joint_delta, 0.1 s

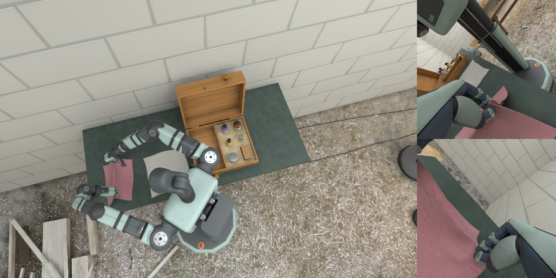R joints 106 1 38 72 14 -4 -44, 615 25 920, 2 1 -100, 77 64 2, 0, tips 13 27 103, 16 34 102, 3 35 104, -10 38 102. L joints 104 9 -5 58 -65 -67 -94, 489 185 919, -1 -1 -100, 77 64 -1, 0, tips 12 -36 102, 17 -48 105, 4 -48 105, -10 -43 102. Torso joints 784. Base. Camera -129 102 2484, 19 -30 -94, -86 -51 -1

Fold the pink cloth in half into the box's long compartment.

R556518529532535475506500t501507498i500497499m501498499r500500501 L564509512540484469530500t502496499i500507497m500502499r500499500
